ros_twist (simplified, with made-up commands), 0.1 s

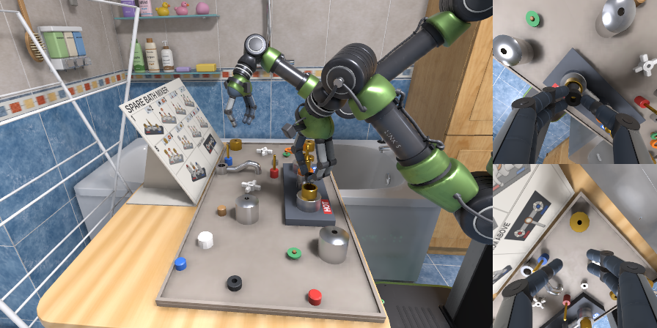R 691 -264 132, 0 0 -100, -67 -74 0, 35, tips 0 -27 145, 12 26 147, -12 26 147. L 492 84 119, 0 0 -100, 61 -79 0, 17, tips 0 17 145, 12 -17 146, -12 -17 146. Base. Camera 567 650 406, 11 -90 -43, -99 -11 -3

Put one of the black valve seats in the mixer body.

right_twist: {linear: {x: 0.000, y: 0.000, z: 0.000}, angular: {x: 0.00, y: 0.00, z: 0.00}}
right_gripper: {position: 0.036}
right_thumb: {thumb_x: 0.000, thumb_y: 0.000, thumb_z: 0.000}
right_index: {index_x: 0.000, index_y: 0.000, index_z: 0.000}
right_middle: {middle_x: 0.000, middle_y: 0.000, middle_z: 0.000}
left_twist: {linear: {x: 0.000, y: 0.002, z: -0.028}, angular: {x: 0.00, y: 0.00, z: 0.00}}
left_gripper: {position: 0.002}
left_thumb: {thumb_x: 0.000, thumb_y: 0.000, thumb_z: 0.000}
left_index: {index_x: 0.000, index_y: 0.000, index_z: 0.000}
left_middle: {middle_x: 0.000, middle_y: 0.000, middle_z: 0.000}
cmd_vel: {linear: {x: 0.000, y: 0.000}, angular: {z: 0.00}}
